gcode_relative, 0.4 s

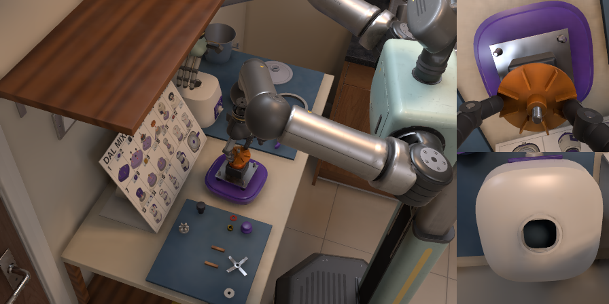R 665 -379 183, 1 0 -100, 20 98 0, 126, tips 0 -98 129, 23 97 132, 0 96 132, -23 97 132. L 477 -64 147, 0 -1 -100, 57 82 -1, 53, tips 0 37 145, 23 -78 145, 0 -34 145, -23 -78 145. Base. Camera 427 989 1291, 5 -67 -74, -99 -13 5

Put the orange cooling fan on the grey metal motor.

T1 G91 G1 X0.3 Y-0.1 Z-0.3
T2 G91 G1 X-0.8 Y0.9 Z-9.5 A0.0 B0.0 C0.0 S38.5
